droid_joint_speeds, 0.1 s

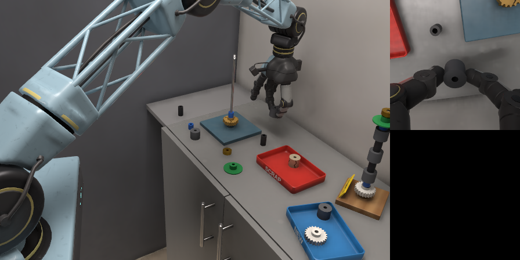R joints -37 57 3 60 -2 63 -57, 745 540 907, -1 0 -100, -11 99 0, 25, tips 0 -25 176, 30 97 176, 0 23 178, -30 98 176. Torso joints 480. Camera 276 -498 1514, 17 83 -53, 98 -20 1

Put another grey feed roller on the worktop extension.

[0.05, 0.25, -0.01, -0.06, 0.04, -0.18, 0.13, 0.93, 0.000, 0.000, 0.000, 0.000, 0.000, 0.000, 0.000, 0.000, 0.000, 0.000, 0.000, 0.000, 0.000]
